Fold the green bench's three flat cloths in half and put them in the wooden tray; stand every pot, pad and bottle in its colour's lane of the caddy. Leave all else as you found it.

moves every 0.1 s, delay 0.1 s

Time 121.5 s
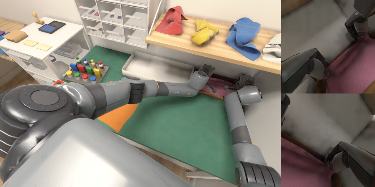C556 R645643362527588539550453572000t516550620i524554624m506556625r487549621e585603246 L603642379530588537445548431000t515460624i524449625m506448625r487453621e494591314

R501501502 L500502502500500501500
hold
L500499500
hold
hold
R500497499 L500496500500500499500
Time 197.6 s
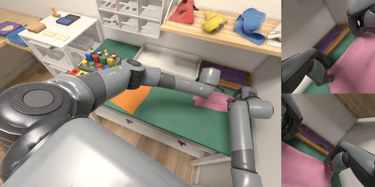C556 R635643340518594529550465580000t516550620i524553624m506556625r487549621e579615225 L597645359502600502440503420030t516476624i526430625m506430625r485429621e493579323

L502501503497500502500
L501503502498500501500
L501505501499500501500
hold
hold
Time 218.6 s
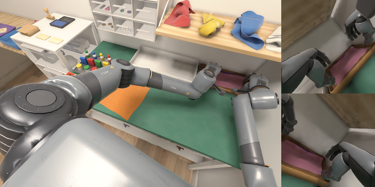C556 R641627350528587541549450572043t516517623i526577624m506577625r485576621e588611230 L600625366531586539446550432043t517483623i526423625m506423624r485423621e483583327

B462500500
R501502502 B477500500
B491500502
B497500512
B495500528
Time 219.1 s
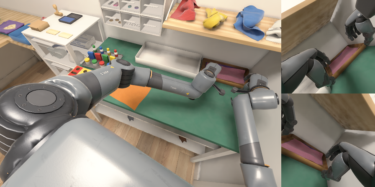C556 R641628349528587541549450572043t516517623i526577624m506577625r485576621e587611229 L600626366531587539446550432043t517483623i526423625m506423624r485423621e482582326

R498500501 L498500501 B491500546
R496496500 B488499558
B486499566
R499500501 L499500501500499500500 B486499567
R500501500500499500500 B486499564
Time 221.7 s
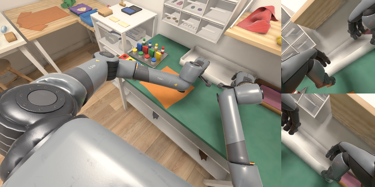C556 R618625348524592532554460574045t516516623i526578624m506578625r485578621e579614230 L581623372526592531441540430046t517484623i526422625m506422624r485422621e462576334

R455498501494503505500e500497508 L463498513494503505500
R455498502494503505500t501499500r500501500e500496511 L463498512494502505500t500501500i500499500
R455499502494503505500e501494513 L462499512495502505500
R454500503494503505500t500499500i500501500m500501500e504492516 L462500512495503505500t500501500m500499500r500499500
R455502503494503505500t500499500e504491518 L462501512494503506500
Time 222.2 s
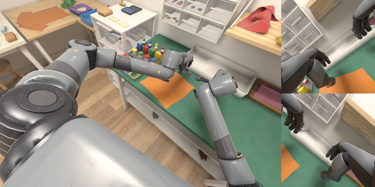C556 R592625348517596521562473574047t517515623i526578624m506579625r485579621e579612236 L559623379519596520435528429047t517485623i526421625m506421624r485421621e445566336

R455504504494503505500t500499500r500501500e505489521 L462503512494503506500t500501500
R455507505494503506500e505485523 L462506511494503506500
R456510504494504506500t500499500e504484524 L462510510494503506500i500499500m500499500r500499500
R459511504494504506500e501485524 L465512509495504505500
R464511504495504505500e498486522 L469511508496503505500
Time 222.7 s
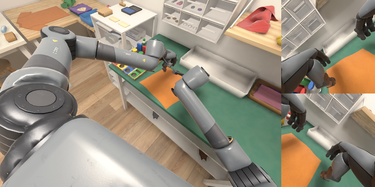C556 R567628350509599509569487571048t517514623i526579624m506579625r485580621e581604248 L538627384509599509428512431049t517486623i527421625m506420624r484420621e433556334

R474509504496503504500e497488517 L476509506497502504500
R483506503498502503500e495494510 L484506503497502503500
R491503501499501502500 L492503501
hold
hold
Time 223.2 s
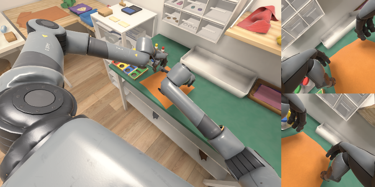C556 R556632351504600503573495568049t517514623i526579624m506580625r485580621e579601254 L528630386504600503425505434049t517486623i527420625m506420624r484420621e431553333

hold
L500500500
hold
R500502500 L500502500
R500505500 L500505500
R500509499 L501509501
R500514499499500501500 L501514501
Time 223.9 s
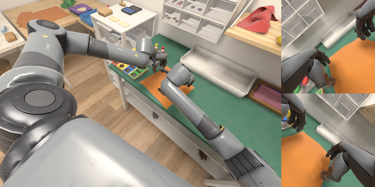C556 R556633351504600504573495569049t517514623i526579624m506580625r485580621e579601253 L528632386504600503425505434049t517486623i527420625m506420624r484420621e431554333

R500518499 L501518501500501501500
R500520500 L502520501
R500520500499501501500 L502519501
R500518499 L501518500
R500515499 L500515501500501500500
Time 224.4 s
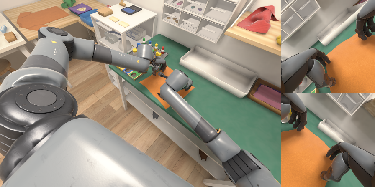C556 R556643351502600502573497568049t517514623i526579624m506580625r485580621e577603251 L529642387503600503425504434049t517486623i527420625m506420624r484420621e434560334

R500511499 L501511501
R501506500 L501506500
R500502500
R500500500 L500500500
hold
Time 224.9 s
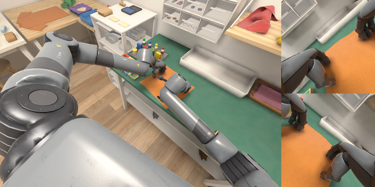C556 R556648351502600502573497568049t517514623i526579624m506580625r485580621e576604251 L529646387503600503424504435049t517486623i527420625m506420624r484420621e435562334

hold
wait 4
R501501499 L500501500
R501502500 L500502500
R500504500 L500504500
R499504500 L500504500
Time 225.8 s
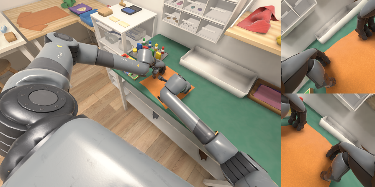C556 R557649351502600502573497568049t517514623i526579624m506580625r485580621e576604251 L529647387503600503424505435050t517486623i527420625m506420624r484420621e436563334

R500504500 L500505500
R500505500
R501506500 L499506500
hold
Rt501499501
R500505500
Rt501498501 Lt501501501
hold
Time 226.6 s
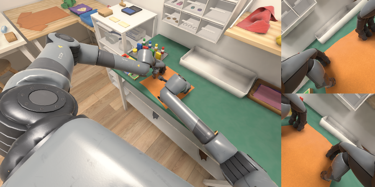C556 R557649351501600502573498568048t517515624i526579624m506580625r485580621e576604251 L530647388503600503424504435050t516486624i527420625m506420624r484420621e436563334

hold
R501506500499500500500 L499506500499500501500
R501505500498500501500t501497500
L500505500499499501500
L499506500
L500505500499500500500
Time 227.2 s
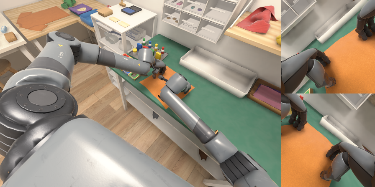C556 R557649351500600500573500568049t517514624i526579624m506579625r485580621e576604252 L529647388501600502424502435049t516486624i527420625m506420624r484420621e437562335

R500505500t500497500
Lt501502500
L499505500
hold
Rm500501500
Lt501502500
Rt500502500i500499500m500499500r500496500 Lt501497500i500502500m500501500r500505500
R500505500t500510499i500495500m500497500r501494500 L500506500t501489499i500506500m500503500r501506500
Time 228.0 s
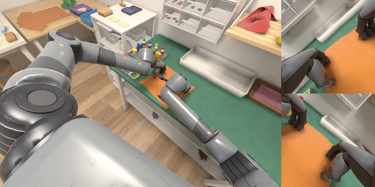C556 R557649351500600500573500568049t517514624i526579624m506580624r485579621e576604252 L529647388501600501424501435049t517486624i527421625m506420624r485421621e437562335

R501505501t501521497i499489499m500494499 L501506501t501478496i499512498m500506499
R502505502t503533492i499483497m500490498r500497500 L502506502t503465491i499518496m500510498r500503500
R504505502500501500500t503534490i499482496m500488498r500496500 L503506502t503466489i499518495m500512497r500504500
R504505502t502520493m500490498r501493500 L502505501500500500500t499514503i501493502m500502501r500500499
R502504500t500501501i500496500m500493500r501492500 Lt498524507i501489504m500501502r500501500
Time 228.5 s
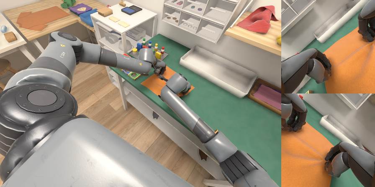C556 R558649352500600500573499568001t519547616i525560621m506569622r485570621e576604251 L531648388501600502424502435006t519456617i525438622m506429622r485428621e438563334

R501504499t499492505i500500502r501492500 L500505499m500499503
R501504501t499491504i500502501m500498501r500496500 L500506501t499509502i500495502m500502502r500503500
R502505501t499488504i501505501m500500501r500501500 L501507501t499507502
R502505501t499485504i501510503m500504502r499506500 L501507500t499507502i500496501
Rt499485503i501510502m500505502 Lt499507502
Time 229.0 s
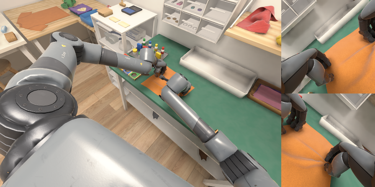C556 R559649353501600501573499568009t518537621i525561623m506565623r486566621e576604252 L532647389502600502424502435026t517474623i526431625m506432625r485430621e439563335

Rt499484503i501510502m500506502 Lt499507501
R499506500t499484503i501510502m500505502 L498508500t499508501
Rt498484503i501508502m500505502 Lm500498501
Rt498484502i501507501 Lt499508501i500499500
R500508499t499485502m500504501 Lt499509501m500497500
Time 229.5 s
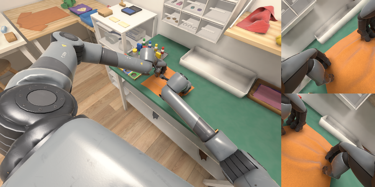C556 R558649353501600501574499568026t517527623i526571625m506570625r485570621e576603253 L532647390502600502424502435028t517474623i526429625m506432625r485430621e439563336

R500507499t499485501
L498507499t499509501
Rt498486501i500498500 Lt499509501i500500499
Rt498487501i500497500 Lt499510501
R499506498t499500500i500497499m500499499r500496499 Li500501500
Rt500508499i500494499m500497499
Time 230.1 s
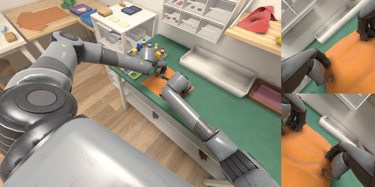C556 R559649353500600501574499568032t517523623i526573625m506571625r485570621e576603252 L532647389501600501424502435030t517475623i526429624m506429625r485430621e439563335

Rt501514497i499493498m500495498 L497506499t500511501m500498500r500499500
Rt501513497i500494499m500496499r500499500 L496505499t500512501
Rt501510498m500497500r500499500 L496504498t500512501i500499500m500498500r500498500
Rt500504500i500500501r500498500 L496503498m500499500
Rt500497502r500497500 L497503498t499511500i500496500m500498500r500497500
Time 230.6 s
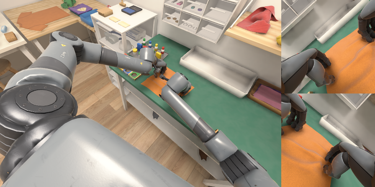C556 R558649352500600501574500568012t518535621i525564623m506565623r486565621e576604252 L531647389501600501424502435036t517481624i526429625m506427625r485428621e438562335

R500505499r500497500 L497503497
Rm500499501r500497500 L497503497499500500500t499511500i501495500m500495500r500495500
Rt499496501r500497500 L498503497m500496500
R501506499 L499503498i500497500m500496500r500496500
Rt499495502 L499504499499500501500t500505500m500497500r500498500
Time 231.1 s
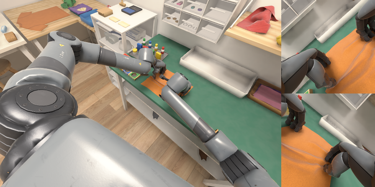C556 R558649353501600501573499568012t518535622i525564624m506564624r486561621e576604252 L530647387501600501424501435049t516489624i526423625m506423625r485423621e437562335

L499505499t500503499i500501500m500499500r500501500
R500506499 Lt501494499i500504499m500502500r501507500
Rr500499500 Lt501486499i499508499m500504500
Rm500499500 Lt501479497i499511498m500506499
L498504500t501485498m500507499r500503500
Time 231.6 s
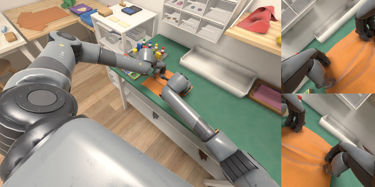C556 R559649353500600501574499568013t518535623i525565624m506564624r486560621e576604252 L530647387501600501424501435040t517482623i526428624m506423624r485428621e438562335

Lt500494499i500504500m500507499r500505500
Rr500499500 Lt499511502i501492502m500498501r500495500
Lt499514502i501489502m500494501r499491500
Li501489501m500493501
R499506499 Lt500509501i501490501m500494501
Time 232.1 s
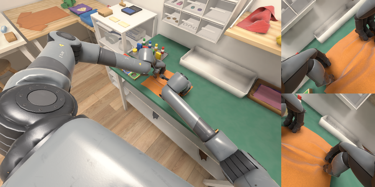C556 R559649353500600501574499568013t518535623i525565624m506563624r486559621e576604252 L530647387501600500424501435036t517479623i526428624m506424624r485424621e438562335

Lt500507500i501491500m500495501
Lt500506500i501492500
R500506499 L501504500m500496501
hold
L500504500i500499500
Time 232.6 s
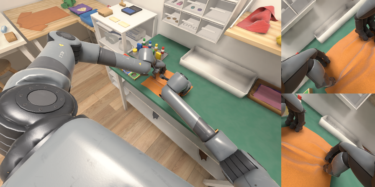C556 R559649353500600501574499568013t518535623i525565624m506563624r486559621e576604252 L530647387501600500424501435048t517485623i527418624m506423624r485422621e438562335

hold
Li500501501
Li500502501m500495502
Li500503501
Lt500499500i500503500
Lt500497500i500504499
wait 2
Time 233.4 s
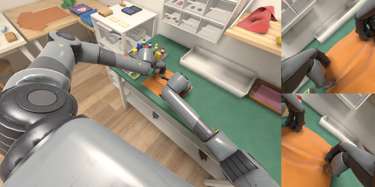C556 R559649353500600501574499568013t518535623i525565624m506563624r486559621e576604252 L530647387501600501424501435047t517485623i526422624m506422625r485422621e437562335

hold
Lm500499500r500502500
Lt501490499i500505500m500503499r501506500
L501504501t501480497i499510499m500506499
Lt503468492i499517497m500510498
L501504501t503468489i499519495m500513497r500504500
Ri500500501 L501503501t499512503i500495501m500502501
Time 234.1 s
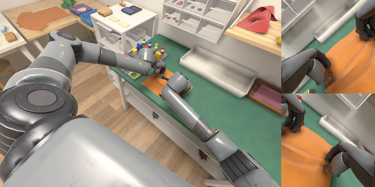C556 R558649353500600501574499568013t518535623i525565624m506563624r486559621e576604252 L530648388501600500424501435005t519456617i525439622m506430623r485428621e438562335

L501503501t498521507i501490503m500499502r500501500
Rt499496501 L501503501
Rr500499500 Lt499508502i500495502m500499502r500501500
Ri500499500m500499501 L501504501t499506501
L501504501t499507501i500497501
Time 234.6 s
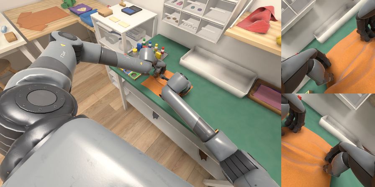C556 R559649353500600501574499568013t518534623i525564625m506563624r486558621e576604252 L531647388501600500424501435024t517472623i525433624m506432624r485430621e439562335

Rt499497501m500499500 Li500496501
Rt499498501m500499500 Lt499506501m500497501
Rr500499500 Lt499506501i500495501
Rm500499500 Lt499507501m500497502
Ri500499500 Li500495501
Rt500501500i500497500m500498500r500499500 Lm500497501
Rt500504499i500495499m500497499 Lm500496501
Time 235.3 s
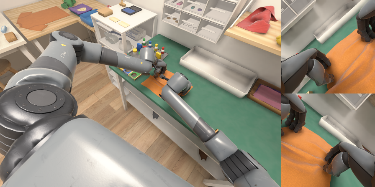C556 R559649353500600501574499568011t518535623i525564625m506561625r487557621e576604252 L531647388501600500424501435030t517478624i526430625m506432625r485431621e439562335

Rt500507498i499493498m500496499
R500506499t501514495i499489496m500495498r500499500
R500506499t502519492i499485495m500494498 L500504501t500501500m500496501
R500505499t503524488i499482493m500492497
R500505499t504524487i499483493m500491496 Lt499500500
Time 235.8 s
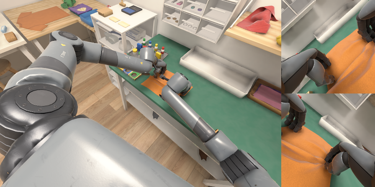C556 R559649353501600501574499568000t518544620i524558623m506558624r487555621e576604252 L531647388501600500424501435031t516479624i526430625m506431625r485431621e439562335

Rt504525487r500499500 Lt500499500
R501505500i499484493m500491496
Rr500498500 Lt500498500i500498500
Ri499483493m500490496
Rt504521488 Lt500498500
Lt500497500
Rr500499500
Rt505521489i499484493m500490496 Lt500496500i500500501
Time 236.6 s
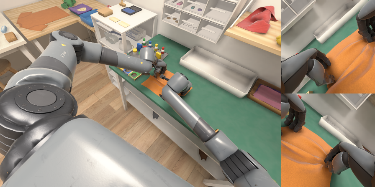C556 R559649353501600501573499568000t516549618i524555623m506556624r487553621e576603252 L531647388500600500424500435031t516478624i526429625m506431625r485431621e439562336

hold
Rm500489496r500499500 L501504501t500496499
Rt505521488i499483492 L502504502499500502500t500499499
Rt505522488m500488495r500499500 L503504504498500502500t500501500i500499500
R500506500i499482492r500499500 L503504505m500498500
Rt505522487 L504504506i500497500
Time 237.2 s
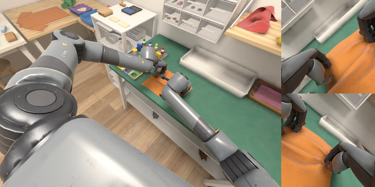C556 R559649353501600501573499568000t516550619i524555624m506556624r487552621e576603253 L532647389499600499424499435026t516475624i525433625m506431625r485431621e441562336

L504504506i500496500
Rr500499500 L504504506i501495500
L505503505i501494501
L505503505
L505504506500500501500t501498499m500497502
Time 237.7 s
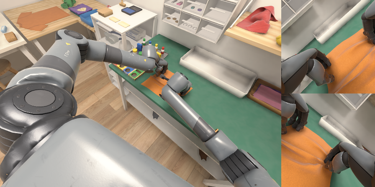C556 R559649353501600501573499568000t516550619i524555624m506556624r487551621e576603253 L534647391499600499424498435029t516477624i525432624m506431624r485431621e444562337

L505504506i500495501
L505503506
L504504505i501494501
Lt500501501
hold
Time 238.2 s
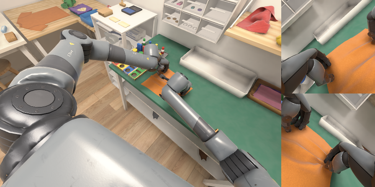C556 R559649353501600501573499568000t516550619i524555624m506556624r487550621e576603253 L536647394498600499424498435027t517475623i526431624m506432624r485431621e447562337

Lm500495502
hold
L501503502m500494502
L500501501500499500500
L500498501500499499500t500500499i500496501
R500506499 L500494501501500498500i500501500m500495501
L500492500501500498500t500502500i500501500m500497500r500498500
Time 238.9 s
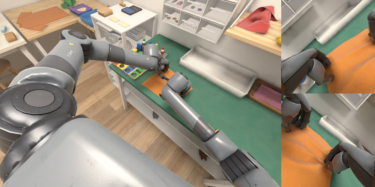C556 R559649353501600501574499568000t516550619i524555624m506556624r487550621e576603252 L536646394500600499424499435032t517475624i526426625m506427626r485431621e445562337

R500505499 L498494497i500502499m500501498
L496495496t500505500i500498499m500499498r500495500
L493497494500500500500i500497500m500499499
L492498491m500498500r500497500
L491499491t500504500i500496500m500497500r500496500
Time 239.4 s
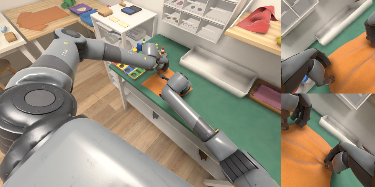C556 R559649353501600501574499568000t516550619i524555624m506556624r487550621e576603252 L533643391501600501424501435038t517480623i526426625m506426624r485426621e440561336

L491501491t500504500m500497500r500496500
L492504492t500505500i500496500m500496500r500496500
L494506493r500497500
L496508496
L499508499
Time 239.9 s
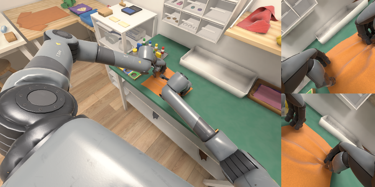C556 R559649353501600501574499568000t516550619i524555624m506556624r487550621e576603252 L529644386501600501424501435048t517486623i526421625m506421624r485421621e435561334

L501508500
L501506501
L500503501
hold
hold
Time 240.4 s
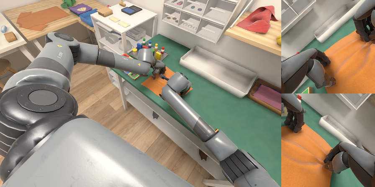C556 R559649353501600501574499568000t516550619i524555624m506556624r487550621e576603252 L529647386501600500424501435049t517486623i526421625m506421624r484420621e436563334

hold
hold
hold
L501501501
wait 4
L500503501
L500504501
L500505500
Lt500499500
hold
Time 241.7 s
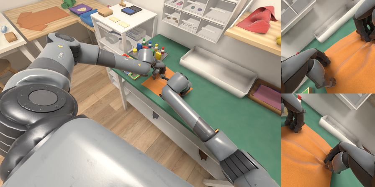C556 R559649353501600501573499568000t516550619i524554624m506556624r487550621e576603253 L529647387501600501424501435049t517487623i526421625m506422624r484420621e437563334

Li500499500m500499501
L501505500
Lt500498500m500498501
hold
Li500499500
hold
Lt500497500i500501500m500499500r500501500
L500505500t500495500i500502500m500501500r500505500
Lt501489499i500506499m500503499r501506500
L499505499t501478497i499511499m500506499
Lt503467492i499516497m500509498r500503500
L499505500t503464490i499517496m500510498r500504500
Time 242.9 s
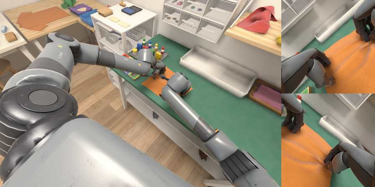C556 R559649353501600501573499568000t516550619i524554624m506556624r487550621e576603253 L529648386501600500424501435025t517471621i526431623m506428623r485427621e436563334

R501506499 Lt502480494i499512497m500509499r501507500
R500506499 L498503499t500499501i500505500m500506500r501508500
L497504499t499508505i500500502m500504501r501508500
R500505499 L498505499t499510504i500498501m500501501r500503500
L498505499t499512504i500496501m500499501r500499500
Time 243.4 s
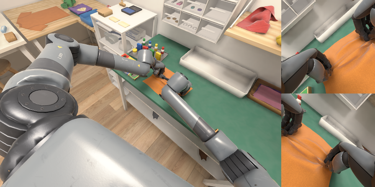C556 R559649353501600501573499568000t516550619i524554624m506556624r487550621e576603253 L529648386502600501424502435005t518459620i525441622m506435623r486437621e436564334

L497506498t499515504i501491502m500496502r500495500
Lt499514503i501491502r500495500
L497506498t499515503i501491502m500496502
Lt499514503i501492502m500496502
Lt500513502m500496501
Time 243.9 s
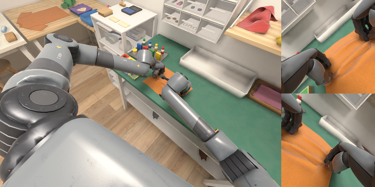C556 R559649353501600501573499568000t516550619i524554624m506556625r487550621e576603253 L528647386502600501424502435021t517470622i525432624m506433624r485431621e435563334

R500506500 Lt500513502i500495501m500496501
Lt500513502i500496501
hold
Lt499513502
Lt499508501i500501500m500500501r500501500
L497508500t500499500i500504499m500501500r500505500
